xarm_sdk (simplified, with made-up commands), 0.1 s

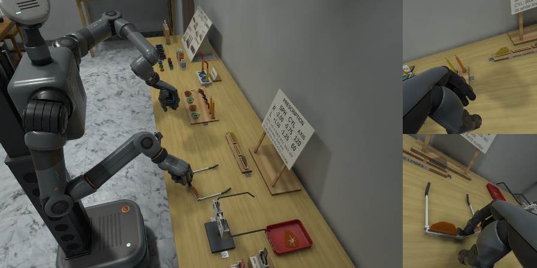R 440 -264 46, 9 -4 -100, 83 -56 10, 17, tips 16 24 123, 26 70 125, 6 44 75, -13 40 67. L 464 74 161, -4 -26 -96, -95 -29 12, 26, tips 17 -25 124, 25 -68 124, 6 -68 125, -13 -40 67. Base. Camera 322 -967 868, 21 74 -64, 96 -27 0
right.set_servo_cartesian([440.0, -264.2, 45.5, 174.4, -0.8, 56.1])
right.set_gripper_position(149)
right.move_thumb(16.4, 23.7, 123.4)
right.move_index(25.6, 70.3, 125.4)
right.move_middle(5.6, 43.8, 74.7)
right.move_ring(-13.1, 40.0, 66.9)
left.set_servo_cartesian([464.0, 73.9, 160.8, 173.2, -13.9, -71.5])
left.set_gripper_position(233)
left.move_thumb(17.2, -25.2, 123.5)
left.move_index(25.5, -68.2, 124.4)
left.move_middle(5.6, -67.7, 124.8)
left.move_ring(-13.1, -40.2, 66.5)
base.move(0.0, 0.0, 0.0)

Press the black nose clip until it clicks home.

right.set_servo_cartesian([438.7, -264.0, 57.9, 176.1, 0.0, 56.2])
right.set_gripper_position(154)
right.move_thumb(16.5, 23.6, 123.4)
right.move_index(25.4, 72.3, 126.1)
right.move_middle(5.6, 44.1, 74.5)
right.move_ring(-13.1, 40.0, 67.0)
left.set_servo_cartesian([465.9, 73.1, 160.7, 173.1, -13.8, -71.5])
left.set_gripper_position(237)
left.move_thumb(17.3, -25.3, 123.6)
left.move_index(25.6, -68.4, 124.4)
left.move_middle(5.6, -67.8, 124.8)
left.move_ring(-13.3, -40.0, 66.4)
